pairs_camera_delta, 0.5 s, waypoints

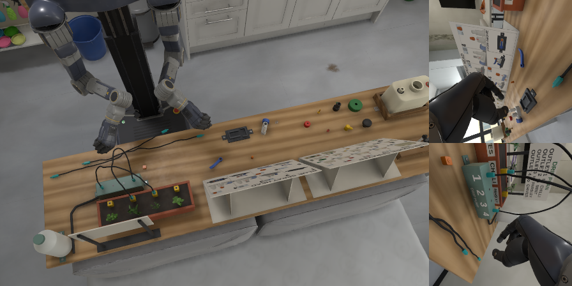R -483 21 1373, -73 46 50, 27 87 -41, 6, tips 15 32 124, 16 62 125, 6 44 74, -10 40 66, -22 39 60. L -26 -93 1428, 74 7 67, -27 -87 40, 7, tips 15 -31 124, 16 -62 125, 7 -44 74, -10 -40 66, -21 -39 59. Base. Camera 2206, 1 -42 -91

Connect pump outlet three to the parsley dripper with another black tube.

R: position x=+0 y=-1 z=+1 rotation rx=+0.3 ry=-1.5 rz=+0.4 grip=-1 thumb thumb_x=+0 thumb_y=+0 thumb_z=+0 index index_x=-1 index_y=+1 index_z=+0 middle middle_x=+0 middle_y=+0 middle_z=-1 ring ring_x=+0 ring_y=+0 ring_z=+0 little little_x=+0 little_y=+0 little_z=+0 | L: position x=-1 y=+0 z=+0 rotation rx=+0.0 ry=-0.1 rz=+0.0 grip=+1 thumb thumb_x=+0 thumb_y=+0 thumb_z=+0 middle middle_x=+0 middle_y=+0 middle_z=-1 ring ring_x=+0 ring_y=+0 ring_z=+0 little little_x=+0 little_y=+0 little_z=+0 | base forward=+0 left=+0 turn_left=+0.0
